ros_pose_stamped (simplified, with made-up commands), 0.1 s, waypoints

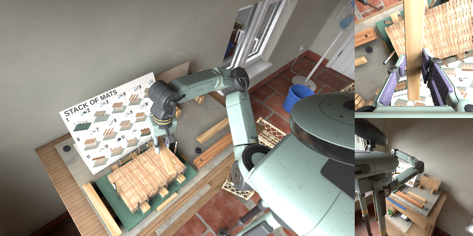R 510 192 220, -4 0 -100, 34 94 -2, 29. Base. Camera 191 493 891, 43 -49 -76, -66 -75 11
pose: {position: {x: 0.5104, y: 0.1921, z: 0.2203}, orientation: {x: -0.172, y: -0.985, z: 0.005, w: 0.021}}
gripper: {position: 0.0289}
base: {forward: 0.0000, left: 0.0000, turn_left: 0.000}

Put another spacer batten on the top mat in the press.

pose: {position: {x: 0.5120, y: 0.2504, z: 0.2083}, orientation: {x: -0.098, y: -0.995, z: -0.006, w: 0.014}}
gripper: {position: 0.0000}
base: {forward: -0.0002, left: 0.0005, turn_left: 0.001}
